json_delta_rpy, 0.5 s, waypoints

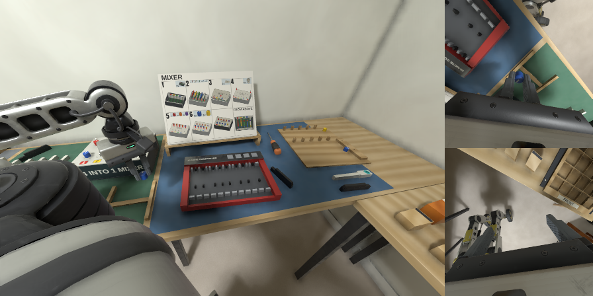R 292 -407 247, 0 0 -100, 0 -100 0, 110. L 183 414 147, 0 0 -100, -99 14 0, 18. Base. Head 40 37. Camera 106 56 454, 61 51 -60, 64 -77 0

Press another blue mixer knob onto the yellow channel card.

{"right": {"position": {"x": 0.1, "y": -0.7, "z": -0.7}, "rotation": {"roll": 0.1, "pitch": 0.0, "yaw": 0.0}}, "left": {"position": {"x": -4.1, "y": 28.4, "z": 0.2}, "rotation": {"roll": 0.0, "pitch": 0.1, "yaw": 0.0}, "grip": 0.00}, "base": {"forward": 0.9, "left": 0.0, "turn_left": -0.1}}
